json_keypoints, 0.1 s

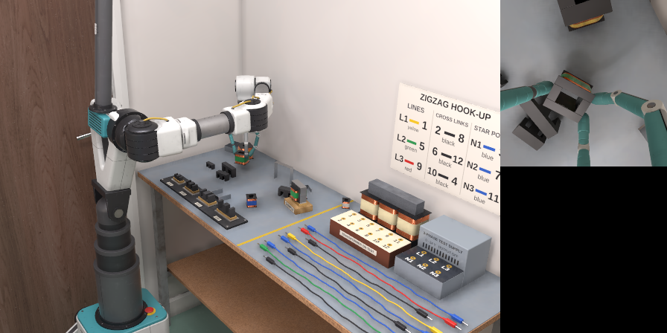R 623 79 871, 1 -2 -100, 45 -89 2, 43, tips 0 -50 200, 15 9 200, -15 9 200. Base. Camera -622 -1761 1837, 51 75 -42, 82 -57 0
{"arm": {"points": [622.1, 81.5, 991.0, 609.2, 107.6, 870.4, 637.6, 51.1, 871.7], "thumb": [0.0, -50.2, 199.8], "index": [14.7, 8.6, 200.2], "middle": [-14.6, 8.6, 200.2]}, "base": [0.0, 0.0, 0.000]}

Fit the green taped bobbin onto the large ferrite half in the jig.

{"arm": {"points": [598.0, 71.5, 1024.2, 587.2, 86.2, 903.2, 615.1, 46.3, 905.6], "thumb": [0.0, -37.5, 198.8], "index": [8.9, -1.1, 197.4], "middle": [-8.9, -1.1, 197.3]}}
